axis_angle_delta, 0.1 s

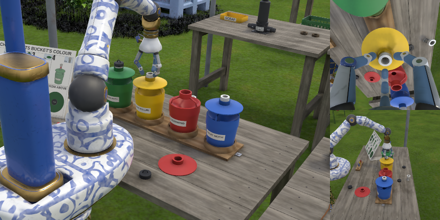R 582 168 234, 0 -1 -100, 69 -73 1, 47, tips 0 -31 147, 27 15 146, -27 16 146. Base. Camera -744 -824 875, 74 51 -44, 58 -81 4

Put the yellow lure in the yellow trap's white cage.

position: -0.8 0.3 2.5; rotation: -0.01 0.01 1.00 1.0; gripper: 4.7; thumb: 0.0 0.0 0.0; index: 0.1 0.1 0.0; middle: 0.0 0.0 0.0
base: 0.0 0.0 0.0
